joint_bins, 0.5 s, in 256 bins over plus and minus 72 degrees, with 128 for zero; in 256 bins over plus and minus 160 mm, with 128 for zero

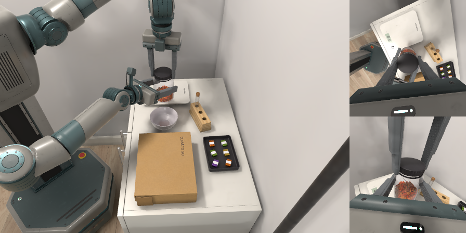R joints 70 -15 -90 84 -124 23 15, 424 487 143, -4 94 -34, 100 5 1, 80. L joints -14 108 18 122 107 -84 -21, 426 472 207, -1 -1 -100, 84 54 -1, 70. Torso joints 649. Camera 988 -70 765, -48 51 -71, 74 68 0

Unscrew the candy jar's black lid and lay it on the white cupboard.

128 128 128 128 128 128 128 140 133 135 117 127 132 136 228 120 128
